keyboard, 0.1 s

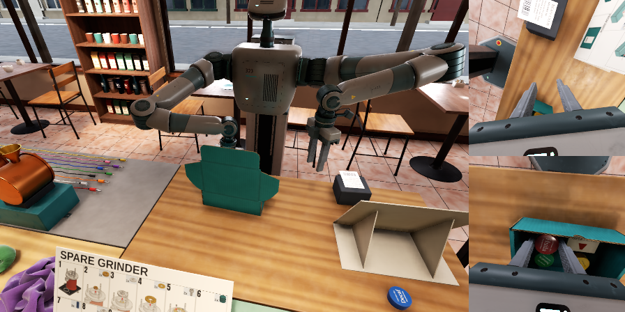R -40 712 854, -5 99 -16, 96 1 -28, 56. L 298 545 759, -1 100 1, 33 1 -94, 50. Base. Camera 756, 0 56 83, 100 1 0

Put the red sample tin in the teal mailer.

R> f4 x10
